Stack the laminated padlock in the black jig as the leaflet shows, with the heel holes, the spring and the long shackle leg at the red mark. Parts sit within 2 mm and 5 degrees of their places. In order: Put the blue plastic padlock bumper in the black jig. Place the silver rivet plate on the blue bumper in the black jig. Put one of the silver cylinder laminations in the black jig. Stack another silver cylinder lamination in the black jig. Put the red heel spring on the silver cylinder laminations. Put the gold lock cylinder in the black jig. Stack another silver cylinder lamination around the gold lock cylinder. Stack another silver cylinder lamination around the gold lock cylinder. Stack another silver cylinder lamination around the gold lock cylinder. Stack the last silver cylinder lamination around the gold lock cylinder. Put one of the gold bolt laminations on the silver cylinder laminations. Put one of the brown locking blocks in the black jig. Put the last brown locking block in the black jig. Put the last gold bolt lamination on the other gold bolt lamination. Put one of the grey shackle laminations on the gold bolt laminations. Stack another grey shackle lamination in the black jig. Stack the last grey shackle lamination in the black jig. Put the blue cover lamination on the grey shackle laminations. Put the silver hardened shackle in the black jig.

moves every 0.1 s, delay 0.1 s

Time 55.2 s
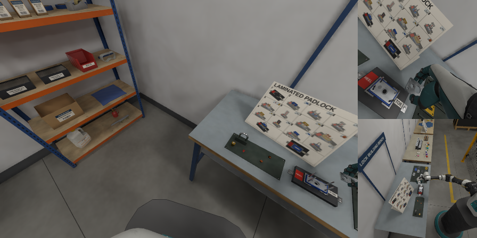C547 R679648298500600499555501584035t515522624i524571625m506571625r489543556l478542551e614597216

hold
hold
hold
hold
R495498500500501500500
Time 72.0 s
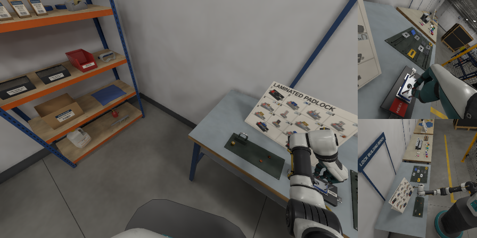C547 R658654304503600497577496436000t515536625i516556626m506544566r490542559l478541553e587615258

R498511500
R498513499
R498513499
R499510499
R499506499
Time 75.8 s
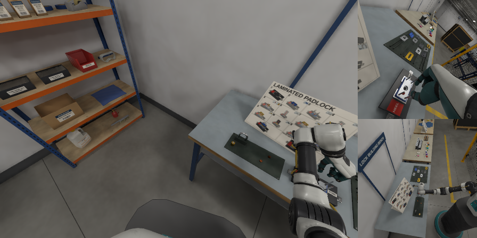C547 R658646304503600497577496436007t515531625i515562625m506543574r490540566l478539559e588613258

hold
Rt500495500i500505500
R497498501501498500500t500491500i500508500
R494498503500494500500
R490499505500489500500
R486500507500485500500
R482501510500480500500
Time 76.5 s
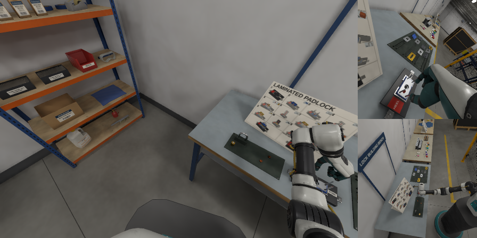C547 R655646306503600498583496445019t515523625i515570625m506543574r490540566l478539559e586617256

R479502513499475501500
R475502516499470501500
R472503518500466501500
R470503518500464501500
R469503519500463501500
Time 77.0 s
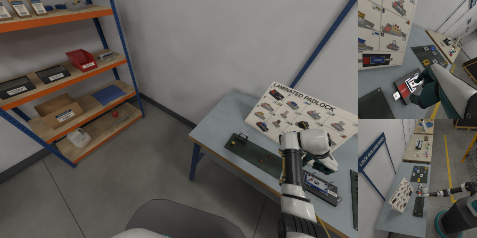C547 R644648314503600498600497493019t515523625i515570626m506543574r490540566l478539559e579624248

R469503520500463501500
R469503520500463501500
R469503520500462501500
R469503519500462501500
R469503520500462501500
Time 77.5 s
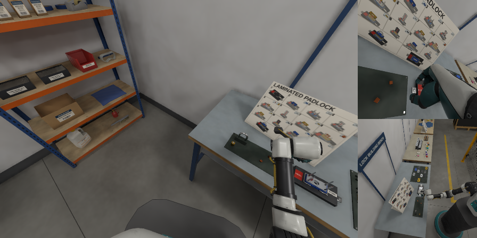C547 R628650324502600498582499557019t515523625i515570626m506543574r490540566l478539559e574629242

R469504520500462501500
R469503520500463502500
R469503520500463502500
R469503521500462501500
R469504520500462501500
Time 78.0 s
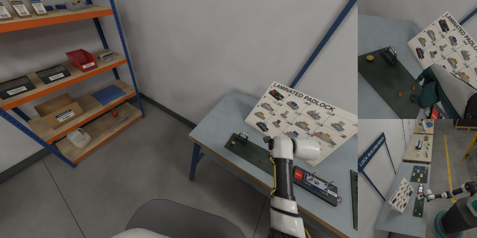C547 R612653335502600499529501596019t515523625i515570626m506543574r490540566l478539559e573628244

R469503520500463501500
R469503520500463502500
R469503520500463502500
R469504520500462501500
R470504520500462500500
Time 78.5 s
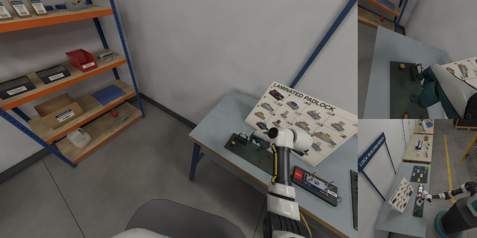C547 R597656346501600500463501593019t515523625i515570626m506543574r490540566l478539559e572623257

R471504519500464501500
R473506517500468501500
R476508514501472500500
R481509511501477500500
R485508509500481500500
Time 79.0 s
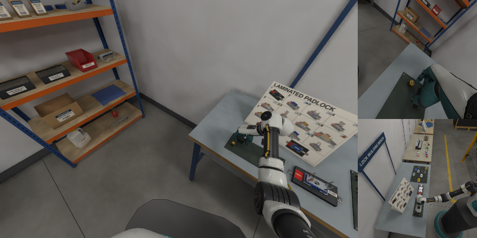C547 R584660354500600500418500557019t515523625i515570626m506543574r490540566l478539559e569612274

R489506506500487500500
R492503503500492500500
R495501501500496500500
hold
R499498499
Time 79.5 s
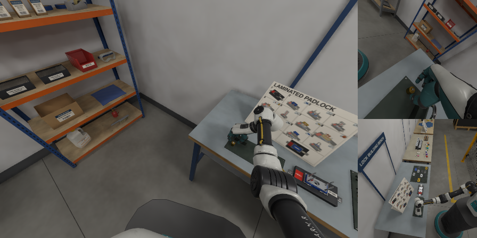C547 R580663357500600500409500542019t515523625i515570626m506543574r490540566l478539559e568607280

hold
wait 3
R499501499
R500504498
R500506498
R500507498
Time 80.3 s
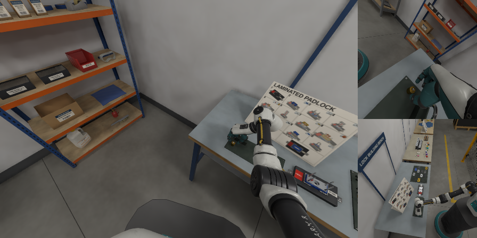C547 R580664357500600500409500542019t515523625i515570626m506543574r490540566l478539559e568607280

R499506498
R499505498
hold
hold
hold
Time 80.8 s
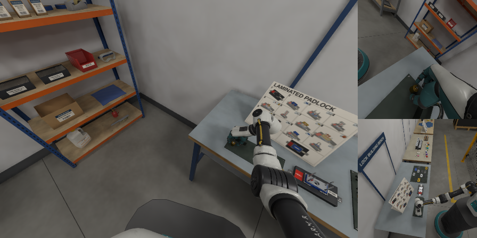C547 R580668356500600500409500542019t515523625i515570626m506543574r490540566l478539559e568607280

Rt500507500i500495500
hold
Rt500507500i500495500
Rt500506500i500495500
Rt500505500i500495500
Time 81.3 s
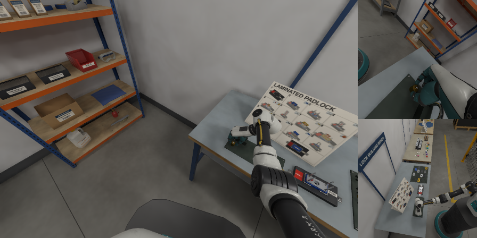C547 R580668356500600500409500542008t515531625i516564626m506543574r490540566l478539559e568607280

Rt500503500i500494500
Rt500505498i500494498
Rt501511496i502490496m500500497r500500498l501500498
Rt501516495i502486495r500500497
Rm500500497r500500497l501501497
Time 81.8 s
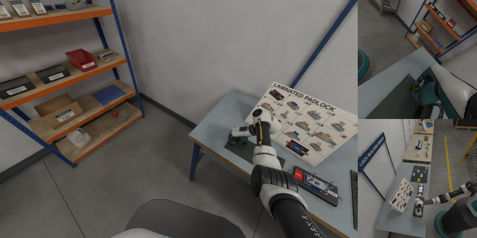C547 R580668356500600500409500542006t515532624i516562625m506544572r490540564l479539558e568607280

Rm500500497r500500497
Rm500500497r500500497l500500498
Rm500500497r500500497l500500498
hold
R500495498500501500500m500500497r500501497l500501498
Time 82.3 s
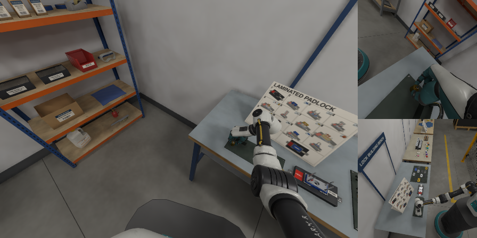C547 R580668356500600500409500542005t515533624i515562625m507544568r490540560l479540554e568607280

R503489496500503500500
R509483492501507500500m500500497l500501498
R515478488501510500500m500500497r499501498l500501498
R521478484500514500500
R527480481500518500500
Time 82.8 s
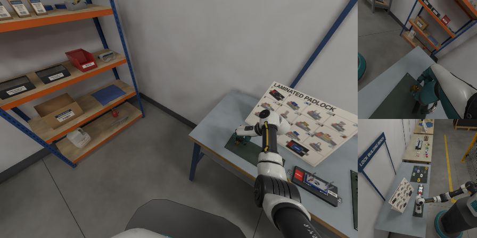C547 R586660352500600501416500554005t515533624i515562625m507544563r490542556l478542551e571614272

R533485476499522500500m500501499r500502499
R538488473500525500500
R541489471500527500500
R544490469500528500500
R544490469500529500500
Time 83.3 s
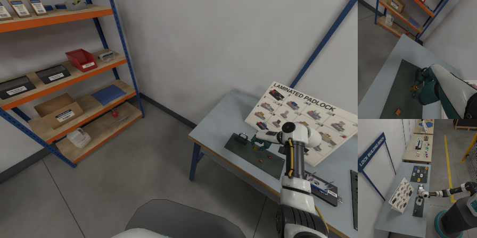C547 R607654339500600500448500586006t515533624i515562625m507545562r490543555l478542551e584620251

R544490468500529500500
R544490468500529500500
R544490469500529500500
R544490469500529500500
R544490469500529500500
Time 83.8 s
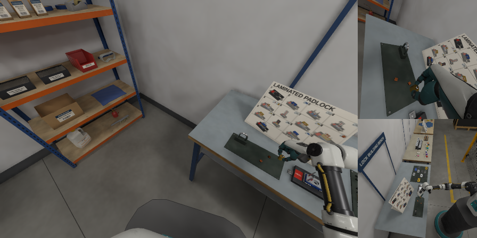C547 R630650323500600500498500600006t515533624i515562625m507545562r490543555l478542551e599616227

R544490469500529500500
R543491470500529500500
R540492472500527499500
R536494474500525499500
R531499478500521500500
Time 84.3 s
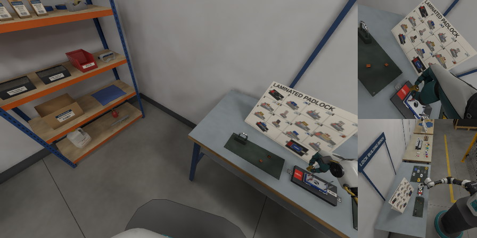C547 R652646308500600501546499589006t515533624i515562625m507545562r490543555l478542551e609604211

R525507483500517500500
R518515487500513500500
R512522491500509500500
R507523494500505499500
R502519498500502499500
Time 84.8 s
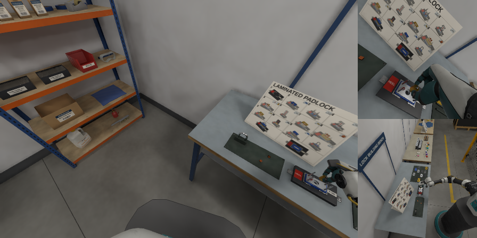C547 R661655301500600501564499577006t515533624i515562625m507545562r490543555l478542551e608606210

R500511500
R499504500
hold
hold
hold
hold
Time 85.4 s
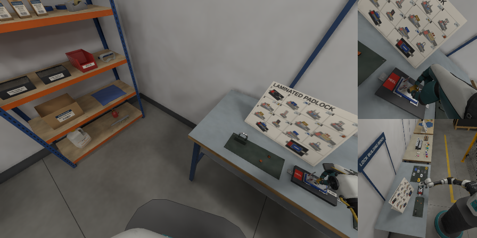C547 R662658301500600501564499577006t515533624i515562625m507545562r490543555l478542551e606608211

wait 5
R498499501499501500500
R498501501
R498503501500501500500
R498503500500501500500
R498503500
R499503500
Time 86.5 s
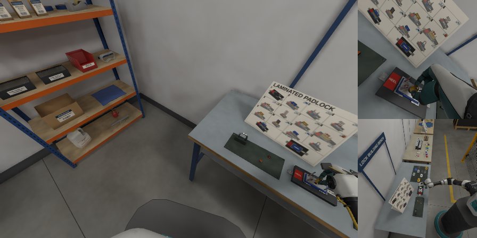C547 R661660301500600500565500576006t515533624i515562625m507545562r490543555l478542551e605610212

R499503500
R499502500
R499502500
R499503500
R498502500
